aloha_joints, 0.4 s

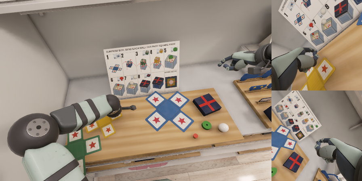R joints 156 46 58 105 72 -18 -39, 483 -242 331, 0 0 -100, 99 11 0, 0, tips 28 66 80, 24 92 102, 5 33 54, -8 31 50. L joints 124 32 41 108 50 19 -6, 551 222 69, 1 -1 -100, -97 -25 -1, 0, tips 28 -65 79, 24 -92 102, 4 -34 53, -9 -32 50. Torso joints 688. Base. Camera 165 133 715, 61 -4 -79, -12 -99 -5
[2.160, 0.556, 0.723, 1.880, 0.874, 0.326, -0.103, 0.00, 0.028, -0.065, 0.079, 0.024, -0.092, 0.102, 0.004, -0.034, 0.053, -0.009, -0.032, 0.050, 2.720, 0.808, 1.013, 1.838, 1.251, -0.319, -0.674, 0.00, 0.028, 0.066, 0.080, 0.024, 0.092, 0.102, 0.005, 0.033, 0.054, -0.008, 0.031, 0.050, 0.688, 0.000, 0.000, 0.000]

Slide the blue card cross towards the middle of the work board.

[2.124, 0.651, 0.705, 1.870, 0.516, 0.233, -0.719, 0.00, 0.028, -0.066, 0.080, 0.024, -0.092, 0.102, 0.004, -0.034, 0.053, -0.009, -0.031, 0.050, 2.477, 0.990, 0.936, 1.976, 0.893, -0.208, -1.053, 0.00, 0.028, 0.065, 0.080, 0.025, 0.092, 0.102, 0.005, 0.034, 0.054, -0.008, 0.031, 0.050, 0.688, 0.000, 0.000, 0.000]
